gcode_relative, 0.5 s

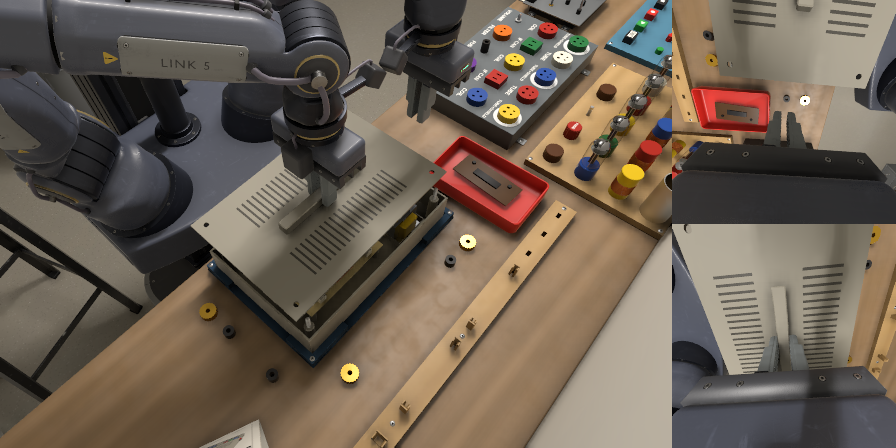R 377 -6 125, 0 0 -100, 100 -1 0, 15. L 388 192 133, 0 0 -100, -100 1 0, 8. Base. Camera 664 -270 639, -39 39 -84, 74 67 -3

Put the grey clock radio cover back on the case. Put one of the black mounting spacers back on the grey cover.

T1 G91 G1 X6.9 Y4.8 Z-22.1 A0.0 B0.0 C0.0 S0.0
T2 G91 G1 X0.9 Y4.8 Z0.5 A-0.4 B-0.4 C0.0 S8.8
